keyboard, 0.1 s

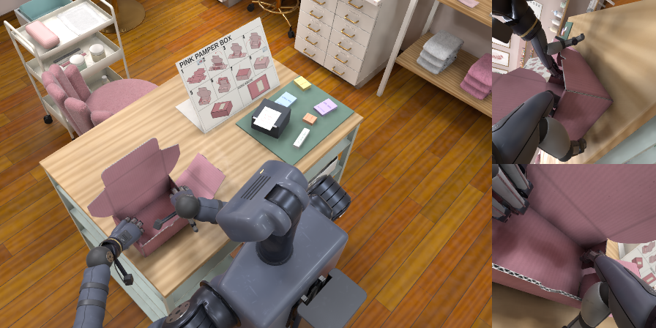R -163 1369 778, 21 98 4, -52 7 85, 96, tips 15 -31 111, 21 125 111, 7 128 111, -15 126 108, -30 122 87. L -340 1364 686, -26 86 44, -70 15 -70, 40, tips 14 -19 124, 21 -74 125, 4 -74 125, -13 -75 122, -27 -77 109. Base. Camera 2233, 2 81 59, 100 -3 0

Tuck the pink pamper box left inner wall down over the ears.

L> d1 r9 s1 k3 e1 l2
